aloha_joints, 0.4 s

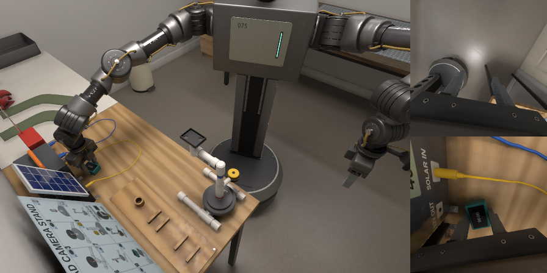R joints 83 34 -131 30 -58 34 12, 609 -556 782, 0 1 -100, -100 7 0, 40. L joints 117 49 -127 112 -69 11 41, 480 374 944, 0 0 -100, 95 -31 0, 60. Torso joints 713. Base. Camera 1013 90 1587, -64 -23 -73, -31 95 -2
[2.044, 0.852, -2.212, 1.948, -1.208, 0.185, 0.717, 0.55, 1.450, 0.586, -2.287, 0.519, -1.013, 0.599, 0.214, 0.36, 0.713, 0.000, 0.000, 0.000]

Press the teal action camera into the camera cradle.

[2.044, 0.853, -2.213, 1.949, -1.208, 0.184, 0.717, 0.55, 1.557, 0.661, -2.196, 0.710, -1.111, 0.462, 0.233, 0.27, 0.713, 0.000, 0.000, 0.000]
